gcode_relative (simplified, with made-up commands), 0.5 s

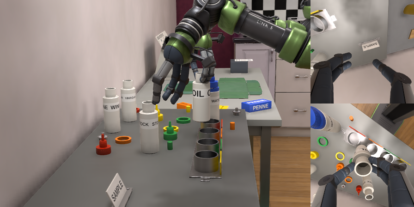R 420 -193 212, -1 2 -100, -59 81 2, 28, tips 0 -23 145, 12 23 146, -12 23 146. L 483 241 243, 34 2 -94, 35 93 14, 49, tips 0 33 145, 12 -33 146, -12 -33 146. Base. Camera 341 1285 483, 15 -96 -23, -99 -15 -3

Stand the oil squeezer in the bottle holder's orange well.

T1 G91 G1 X-11.0 Y20.5 Z-8.0 A0.0 B0.1 C4.3 S13.9
T2 G91 G1 X0.3 Y0.3 Z-0.2 A0.0 B0.0 C0.0 S49.1
